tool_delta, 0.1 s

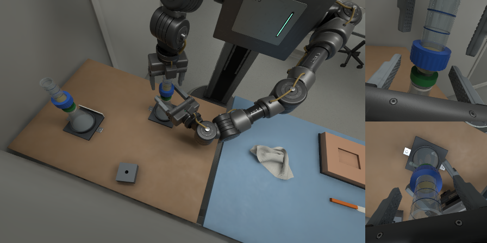R 1 470 385, 0 100 0, 96 0 28, 86. L 4 525 381, -66 0 75, 75 0 66, 80. Camera 685, 11 89 45, 99 -12 0

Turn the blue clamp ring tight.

R500501455500500500500 L501502462500500500500
